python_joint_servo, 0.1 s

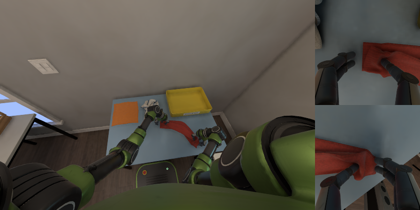R joints 48 -13 100 36 -96 94, 291 -374 802, -16 8 -98, -73 -68 6, 35, tips 0 -29 144, 12 24 145, -12 24 145. L joints -31 21 60 38 -71 100, 497 -102 801, 0 3 -100, -20 -98 -3, 59, tips 0 40 146, 12 -36 147, -12 -36 147. Torso joints 711. Base. Head -8 56. Camera 103 -11 1705, 55 -8 -83, -14 -99 0
right.servo_j([0.843, -0.226, 1.752, 0.636, -1.682, 1.633])
right.gripper.move(0.035)
right.move_thumb(0.000, -0.029, 0.144)
right.move_index(0.012, 0.024, 0.145)
right.move_middle(-0.012, 0.024, 0.145)
left.servo_j([-0.543, 0.365, 1.052, 0.670, -1.240, 1.748])
left.gripper.move(0.059)
left.move_thumb(0.000, 0.040, 0.146)
left.move_index(0.012, -0.036, 0.147)
left.move_middle(-0.012, -0.036, 0.147)
torso.move(0.711)
base.move(0.000, 0.000, 0.000)
head.move(-0.138, 0.978)

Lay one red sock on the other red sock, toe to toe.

right.servo_j([0.842, -0.225, 1.751, 0.633, -1.682, 1.634])
right.move_thumb(0.000, -0.028, 0.145)
right.move_index(0.012, 0.023, 0.146)
right.move_middle(-0.012, 0.023, 0.145)
left.servo_j([-0.543, 0.367, 1.048, 0.667, -1.240, 1.749])
left.gripper.move(0.053)
left.move_thumb(0.000, 0.034, 0.146)
